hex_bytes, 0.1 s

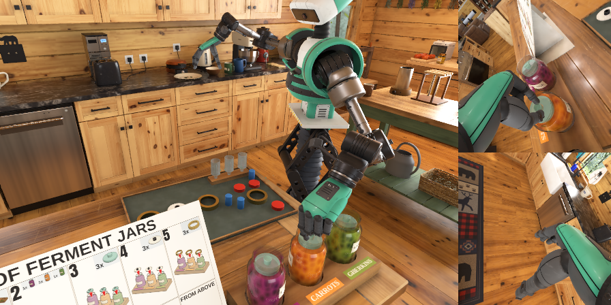R -99 275 1424, 0 100 0, -100 0 5, 96, tips 15 -12 123, 21 106 124, 4 106 125, -13 107 122, -28 104 102. L 189 467 512, 0 100 0, 80 0 60, 6, tips 15 -31 124, 16 -58 125, 7 -45 63, -10 -43 56, -22 -42 51. Base. Camera 1547, 0 46 89, 100 -1 0

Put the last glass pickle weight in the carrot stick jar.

800800800800800800000800800800800800800800800800800800800800800800801802813800800800FFF800800800800800800800800800800800800800800800800800800
